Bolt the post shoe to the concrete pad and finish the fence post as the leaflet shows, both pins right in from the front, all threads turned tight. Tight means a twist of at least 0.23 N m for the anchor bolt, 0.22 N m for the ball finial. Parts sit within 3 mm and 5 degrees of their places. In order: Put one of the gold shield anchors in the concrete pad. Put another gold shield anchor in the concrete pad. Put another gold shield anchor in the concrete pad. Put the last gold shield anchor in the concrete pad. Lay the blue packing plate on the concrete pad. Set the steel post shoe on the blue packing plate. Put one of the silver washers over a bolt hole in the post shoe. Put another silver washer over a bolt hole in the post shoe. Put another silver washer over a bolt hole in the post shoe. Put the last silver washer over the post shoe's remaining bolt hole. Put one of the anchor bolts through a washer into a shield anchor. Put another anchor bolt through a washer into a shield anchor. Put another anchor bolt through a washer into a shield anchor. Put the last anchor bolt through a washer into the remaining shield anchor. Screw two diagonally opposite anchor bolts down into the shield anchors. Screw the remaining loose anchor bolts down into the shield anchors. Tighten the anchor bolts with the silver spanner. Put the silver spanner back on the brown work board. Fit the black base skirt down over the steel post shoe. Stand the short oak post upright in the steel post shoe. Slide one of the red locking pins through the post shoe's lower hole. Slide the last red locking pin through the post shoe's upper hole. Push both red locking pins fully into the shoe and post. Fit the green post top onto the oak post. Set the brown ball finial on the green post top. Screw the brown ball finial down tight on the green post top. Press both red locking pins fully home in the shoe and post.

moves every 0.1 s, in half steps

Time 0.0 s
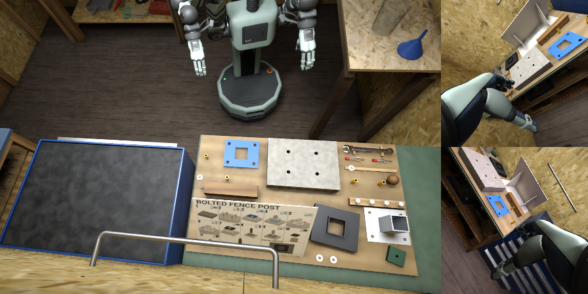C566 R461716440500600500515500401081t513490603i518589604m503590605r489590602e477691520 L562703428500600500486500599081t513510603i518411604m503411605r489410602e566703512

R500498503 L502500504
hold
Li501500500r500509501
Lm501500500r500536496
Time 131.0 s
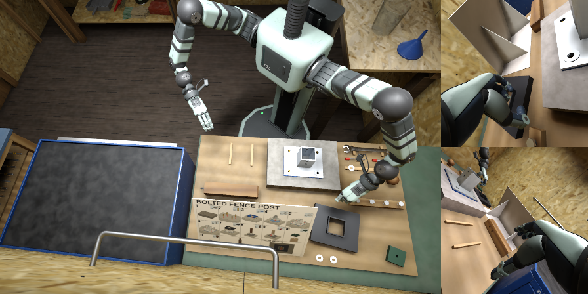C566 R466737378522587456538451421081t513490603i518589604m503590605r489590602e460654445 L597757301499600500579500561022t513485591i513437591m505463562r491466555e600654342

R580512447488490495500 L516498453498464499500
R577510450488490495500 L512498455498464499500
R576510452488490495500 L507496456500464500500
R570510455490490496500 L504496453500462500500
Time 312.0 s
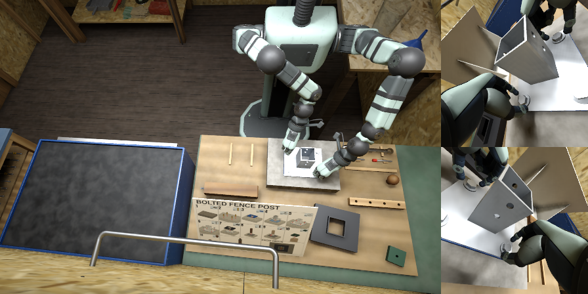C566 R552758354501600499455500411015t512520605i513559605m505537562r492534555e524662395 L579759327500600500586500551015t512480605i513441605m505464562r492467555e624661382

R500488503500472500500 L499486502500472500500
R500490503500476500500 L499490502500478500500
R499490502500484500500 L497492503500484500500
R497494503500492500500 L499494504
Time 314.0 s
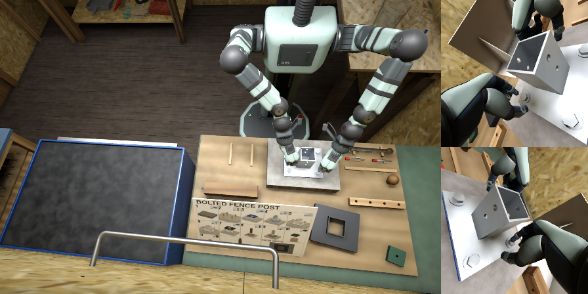C566 R549753339500600500542499409015t512520605i513559605m505537562r492534555e496659395 L580753333499600500553501585015t512480605i513441605m505464562r492467555e622651389

R498498472501464498500 L499498531500462500500
R499498473500464500500 L499500531501462498500
R498498475500464500500 L499498531501464498500
R497500476498466499500 L501498530500464500500
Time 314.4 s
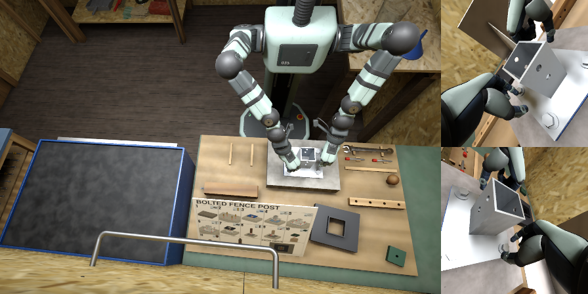C566 R548753332501600500565500424015t512520605i513559605m505537562r492534555e492663394 L581753339500600500528500596015t512480605i513441605m505464562r492467555e615647392

R497510482498474499500 L501498530500464500500
R501518490500486500500 L499500531500464500500
R500514497500494500500 L499498531500464500500
R500504503 L502498531500464500500
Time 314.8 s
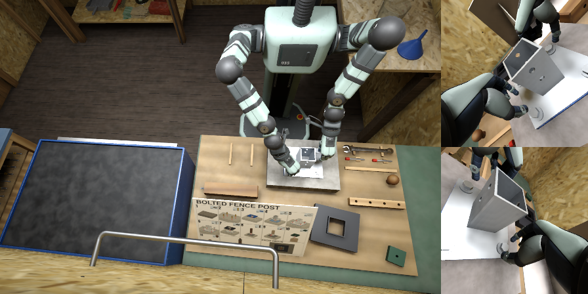C566 R548756330501600500572499431015t512520605i513559605m505537562r492534555e492667392 L581753345499600500500500600015t512480605i513441605m505464562r492467555e605644396

R500498503 L501498533500462500500
L501500530500464500500
L500510521500474500500
L500520513500486500500
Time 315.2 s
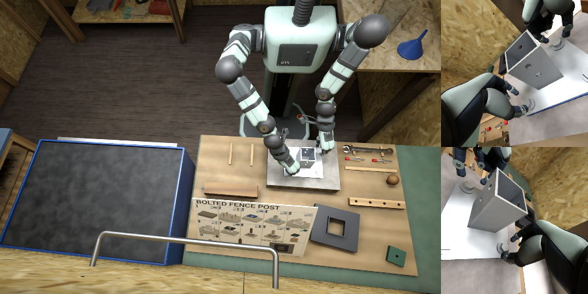C566 R548755330501600499572499431015t512520605i513559605m505537562r492534555e492667391 L581754350499600500478500597015t512480605i513441605m505464562r492467555e596644398

L500516506
L500506503500498500500
hold
hold
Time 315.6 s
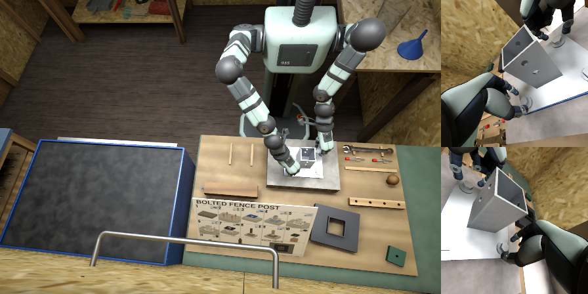C566 R548756330501600500572499431015t512520605i513559605m505537562r492534555e492667391 L581756351499600500476500597015t512480605i513441605m505464562r492467555e594646397

hold
hold
L502498501
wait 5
R502498501 L502500501
R503498503 L504500501
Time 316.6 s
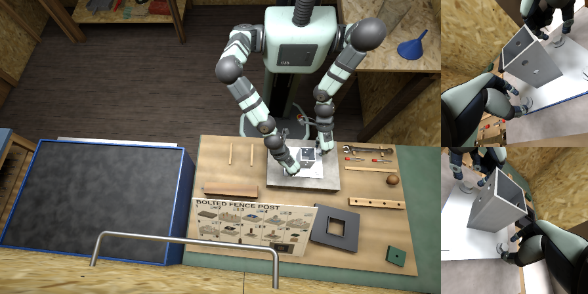C566 R548755330501600500572499431015t512520605i513559605m505537562r492534555e492667391 L581756351499600500476500597015t512480605i513441605m505464562r492467555e594646397

R503498503
hold
hold
R500502503500488500500t500502500i500499500 L499502502500488500500t500498500i500502500
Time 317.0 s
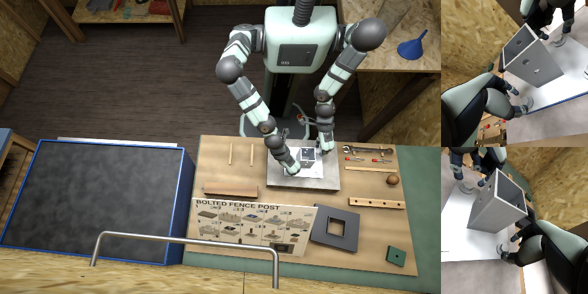C566 R548755330501600500572499431015t512520605i513559605m505537562r492534555e492667391 L581756351499600500476500597015t512480605i513441605m505464562r492467555e594646397

R502504501500474500500 L499504502500474500500t501495499i501504499
R500506500500468500500t501508498i501494499m500500499r500500499 L500506503500468500500t500498500i500501500e477518493
R499508502500466500500t500501500i500498500m499500500r500500501 L500506503500466500500e490522484
R500508503500464500500t500504499i500496499r501500500 L500508503501464498500e496526478
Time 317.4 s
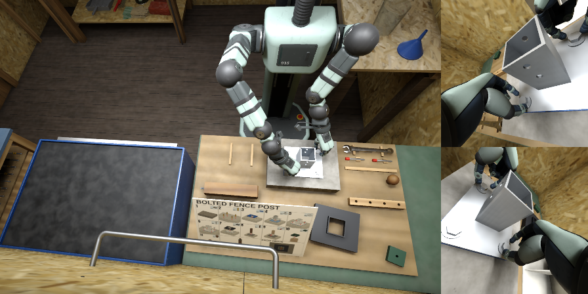C566 R548757330501600500587499452009t513525604i513556605m505536562r492534555e492670390 L581758351499600500452500588012t512478605i513443605m505464563r492467555e590649396

R503506503500464500500t499497501i499501501m500500501r500500501 L500508503500464500500e490524481
R503506503500462500500 L500506503500464500500i500501500
R500506503500464500500t500497501 L500506503500464500500
R500506503500470500500t500498500 L500506503500470500500
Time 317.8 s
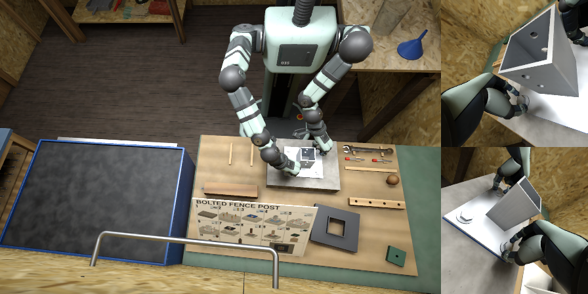C566 R548759330500600500597499478012t512522605i513557606m505536563r492534556e494674388 L581760351499600500430499571012t512478605i513443605m505464563r492467555e587653393

R502504501500476500500t500499500 L500504503500476500500e496520486
R502502501500486500500 L502500501500486500500
L503500503
hold
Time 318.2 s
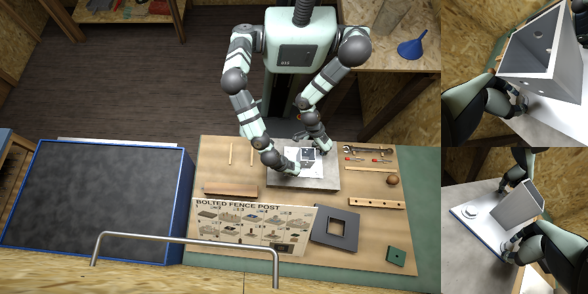C566 R549759329501600500599499486012t512522605i513557606m505536563r492534556e495677387 L581760351499600500424499565012t512478605i513444605m505464563r492467555e587655391

Rt500503500i500497500 Lt500498500i500502500
Rt500506500i500493500 Lt500495500i500505500
Rt500506500 Lt500495500i500505500
Rt500502499i500497499 Lt500495500i500505500
